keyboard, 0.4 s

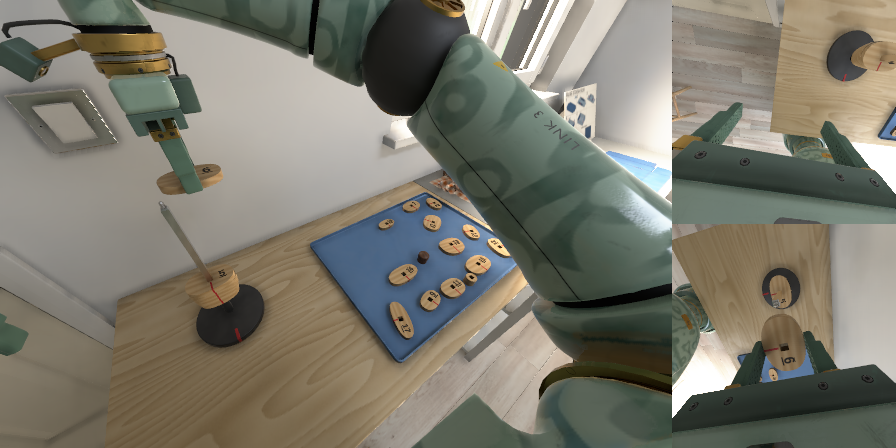R -208 158 282, 0 100 0, -55 0 84, 53. L -364 223 56, 0 100 0, 88 0 47, 110. Base. Head -28 42. Camera 521, 0 67 74, 100 0 0

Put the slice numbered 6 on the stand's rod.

R> a28 f2 s19 x2
